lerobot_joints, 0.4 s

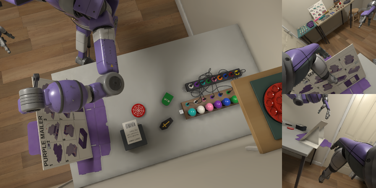R joints -35 44 44 130 111 -51 -49, 278 -282 153, 15 42 -90, 76 53 38, 72, tips 15 -13 123, 15 106 123, 6 44 74, -10 40 66. L joints 93 36 -44 96 86 -99 -2, 487 119 324, -21 9 -97, -52 84 18, 83, tips 15 2 124, 21 -96 127, 4 -97 125, -12 -97 121. Torso joints 467. Base. Camera 471 567 1181, -22 -9 -97, -41 91 1
{"right_j1.pos": -35.2, "right_j2.pos": 44.5, "right_j3.pos": 43.7, "right_j4.pos": 129.9, "right_j5.pos": 110.5, "right_j6.pos": -51.2, "right_j7.pos": -48.5, "right_grip.pos": 75, "right_thumb_x.pos": 15.3, "right_thumb_y.pos": -12.7, "right_thumb_z.pos": 122.8, "right_index_x.pos": 15.3, "right_index_y.pos": 105.9, "right_index_z.pos": 123.5, "right_middle_x.pos": 5.8, "right_middle_y.pos": 43.7, "right_middle_z.pos": 74.0, "right_ring_x.pos": -10.1, "right_ring_y.pos": 40.0, "right_ring_z.pos": 65.7, "left_j1.pos": 93.1, "left_j2.pos": 36.3, "left_j3.pos": -44.1, "left_j4.pos": 96.2, "left_j5.pos": 86.4, "left_j6.pos": -99.5, "left_j7.pos": -1.7, "left_grip.pos": 87, "left_thumb_x.pos": 15.2, "left_thumb_y.pos": 2.1, "left_thumb_z.pos": 124.3, "left_index_x.pos": 20.6, "left_index_y.pos": -95.5, "left_index_z.pos": 127.1, "left_middle_x.pos": 4.2, "left_middle_y.pos": -96.5, "left_middle_z.pos": 125.4, "left_ring_x.pos": -12.2, "left_ring_y.pos": -96.8, "left_ring_z.pos": 121.5, "t1.pos": 467.3, "forward.pos": 0.0, "left.pos": 0.0, "turn_left.pos": 0.0}

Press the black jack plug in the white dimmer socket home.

{"right_j1.pos": -35.2, "right_j2.pos": 44.4, "right_j3.pos": 43.7, "right_j4.pos": 129.9, "right_j5.pos": 110.6, "right_j6.pos": -51.2, "right_j7.pos": -48.6, "right_grip.pos": 75, "right_thumb_x.pos": 15.4, "right_thumb_y.pos": -12.2, "right_thumb_z.pos": 123.5, "right_index_x.pos": 15.3, "right_index_y.pos": 105.6, "right_index_z.pos": 124.2, "right_middle_x.pos": 5.8, "right_middle_y.pos": 43.7, "right_middle_z.pos": 74.1, "right_ring_x.pos": -10.2, "right_ring_y.pos": 40.8, "right_ring_z.pos": 65.1, "left_j1.pos": 102.0, "left_j2.pos": 23.4, "left_j3.pos": -54.0, "left_j4.pos": 73.3, "left_j5.pos": 74.5, "left_j6.pos": -101.4, "left_j7.pos": -9.3, "left_grip.pos": 80, "left_thumb_x.pos": 15.2, "left_thumb_y.pos": -5.3, "left_thumb_z.pos": 124.4, "left_index_x.pos": 20.6, "left_index_y.pos": -103.4, "left_index_z.pos": 125.2, "left_middle_x.pos": 4.2, "left_middle_y.pos": -88.4, "left_middle_z.pos": 125.4, "left_ring_x.pos": -12.2, "left_ring_y.pos": -88.6, "left_ring_z.pos": 121.5, "t1.pos": 467.3, "forward.pos": -0.1, "left.pos": 0.1, "turn_left.pos": 0.0}
